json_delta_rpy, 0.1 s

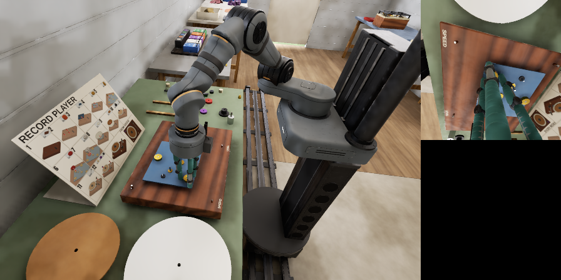R 465 287 91, 0 0 -100, 59 81 0, 36. Base. Camera 370 729 651, 5 -75 -66, -99 -12 6

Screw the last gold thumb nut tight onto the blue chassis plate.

{"arm": {"rotation": {"roll": 0.0, "pitch": 0.0, "yaw": 12.0}}}
